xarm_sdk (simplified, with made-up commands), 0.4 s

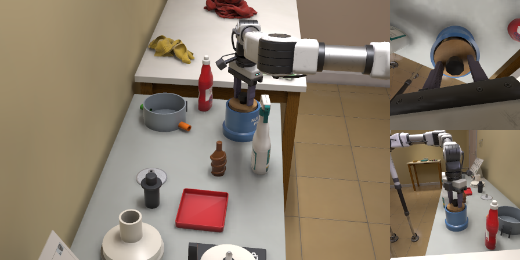R 714 -272 125, 0 1 -100, 76 -65 -1, 52. Base. Camera 514 1242 989, 19 -82 -54, -97 -24 1
arm.set_servo_cartesian([713.5, -271.8, 125.4, -179.6, -0.2, 49.1])
arm.set_gripper_position(399)
base.move(0.0, 0.0, 0.0)

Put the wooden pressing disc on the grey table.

arm.set_servo_cartesian([713.6, -271.6, 125.2, -179.6, -0.2, 49.1])
arm.set_gripper_position(90)
